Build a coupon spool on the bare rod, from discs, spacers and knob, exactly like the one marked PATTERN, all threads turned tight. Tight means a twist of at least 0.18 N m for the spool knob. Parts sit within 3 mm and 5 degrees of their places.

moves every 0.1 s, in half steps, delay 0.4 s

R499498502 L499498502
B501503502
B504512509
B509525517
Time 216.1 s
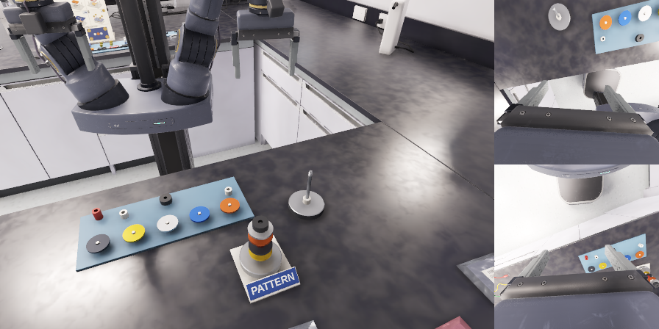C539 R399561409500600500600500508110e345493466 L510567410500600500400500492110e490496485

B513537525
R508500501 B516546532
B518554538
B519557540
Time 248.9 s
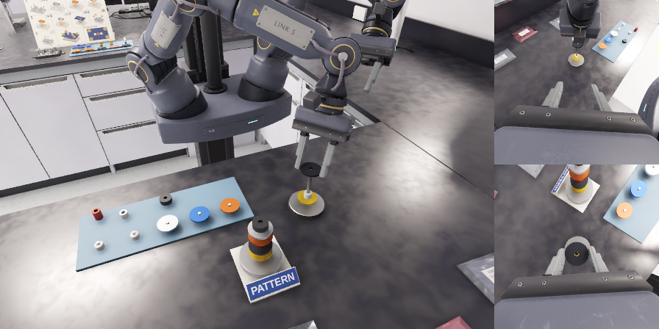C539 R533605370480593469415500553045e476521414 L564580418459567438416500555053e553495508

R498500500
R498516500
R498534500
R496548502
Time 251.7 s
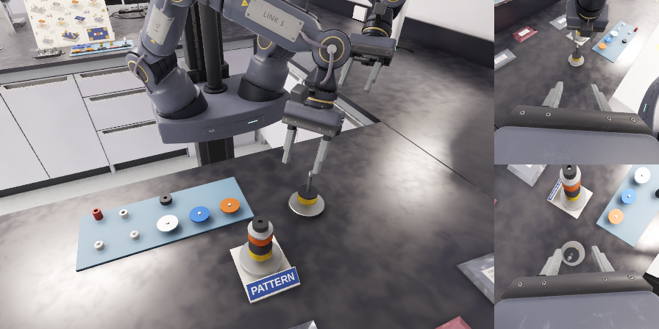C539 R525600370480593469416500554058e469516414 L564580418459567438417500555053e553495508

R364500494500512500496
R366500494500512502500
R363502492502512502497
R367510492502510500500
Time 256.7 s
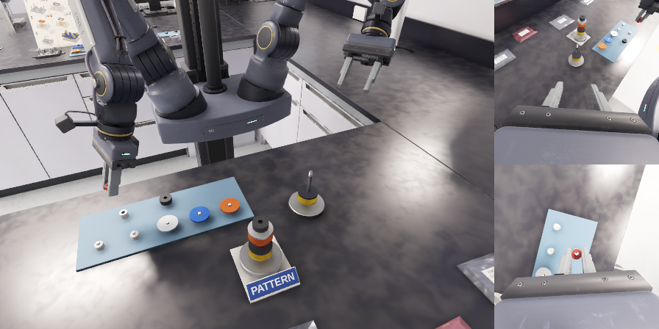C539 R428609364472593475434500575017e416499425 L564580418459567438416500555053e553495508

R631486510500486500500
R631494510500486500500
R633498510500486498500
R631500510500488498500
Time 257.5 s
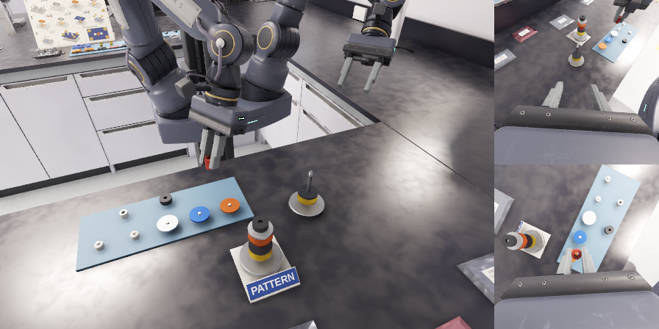C539 R483597367477593471422500562017e437501419 L564580418459567438416500555053e553495508

R606510507498492498500
R586514508
R570516507
R546512504
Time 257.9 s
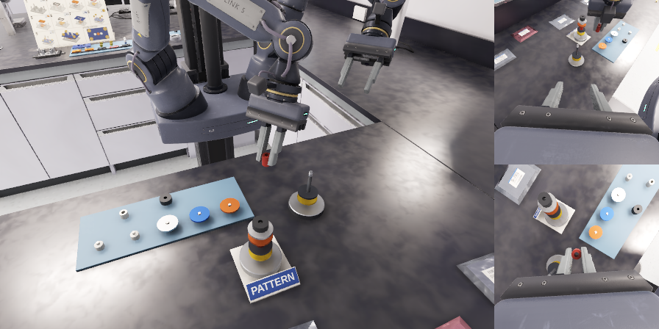C539 R513597369479593469416499555017e457509415 L564580418459567438416500555053e553495508

R528508503
R512504501
hold
hold
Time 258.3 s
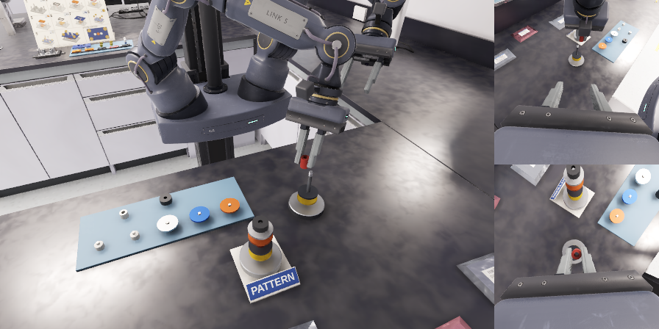C539 R531600370480593468415500553017e472518414 L564581418459567438416500555053e553495508

hold
hold
R496498500
R494498500
hold
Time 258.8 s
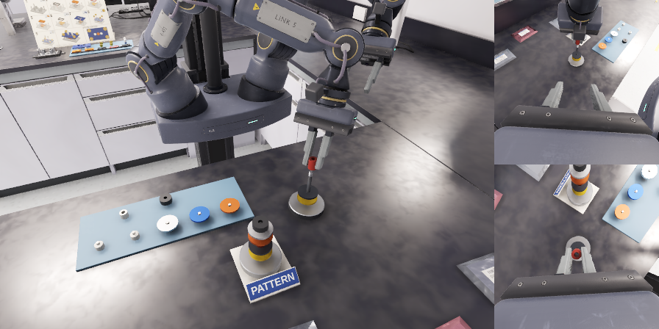C539 R534601370480593468415500553017e476521414 L564580418459567438416500555053e553495508

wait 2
R498500500
R498506500
R498510500
R496510500
R496510502
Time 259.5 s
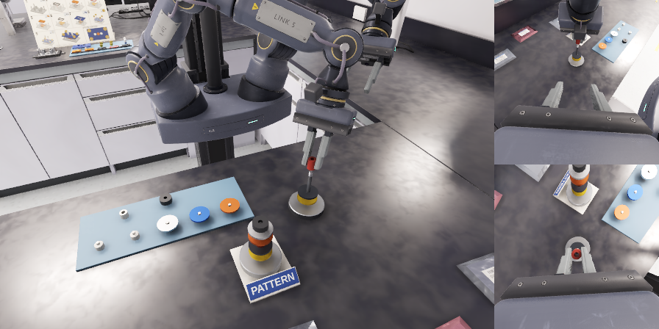C539 R533601370480593468415500553017e475520414 L564580418459567438416500555053e553495508

R498510502
hold
R498500500
hold
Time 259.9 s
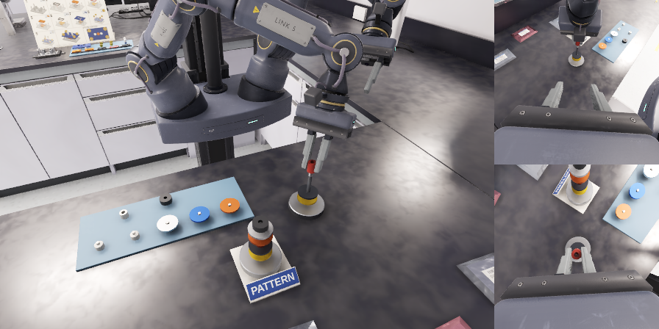C539 R533603370480593468415500553017e476521414 L564580418459567438416500555053e553495508

hold
R496514502
R496532502
R498548500
R498550500
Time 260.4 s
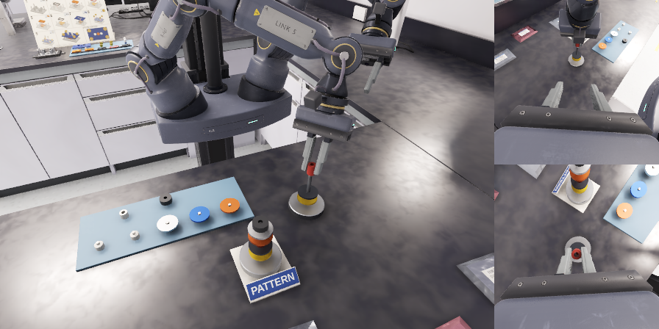C539 R533605370480593468415500553017e476522414 L564580418459567438416500555053e553495508

R496544500
R498530502500498500510
R498516502500498500509
hold
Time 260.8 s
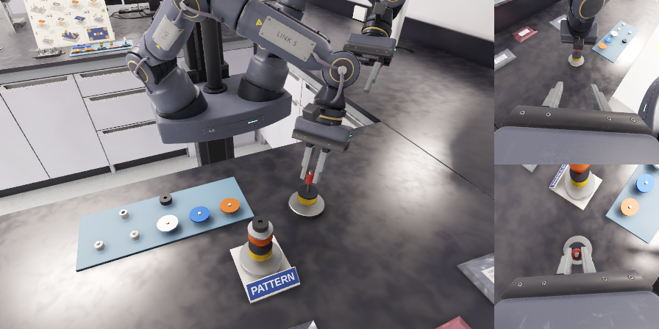C539 R533613370480593468415500553017e478524413 L564580418459567438416500555053e553495508

hold
hold
hold
hold
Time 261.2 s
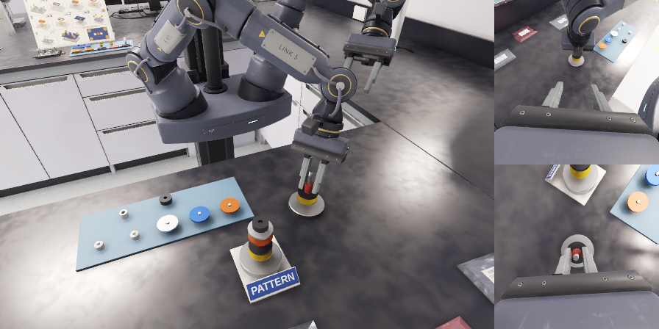C539 R533619370480593468415500552027e480527412 L564580418459567438416500555053e553495508

hold
R498478500
R498456500500500500504
R496432502
R490420502500502500510
R462430500
R432458497500500500505
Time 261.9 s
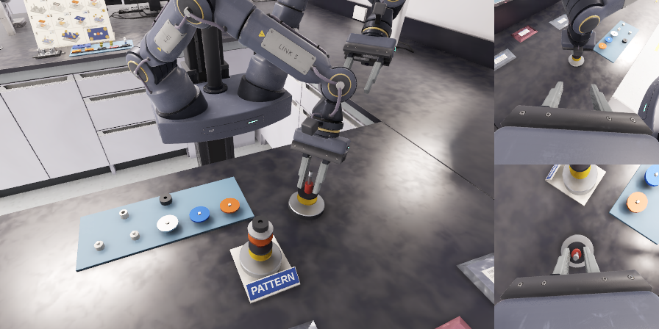C539 R533617370480593468415500552026e479526412 L564581418459567438416500555053e553495508

R410486494
R404510497500500500506
R410530498
R420540498502500500505
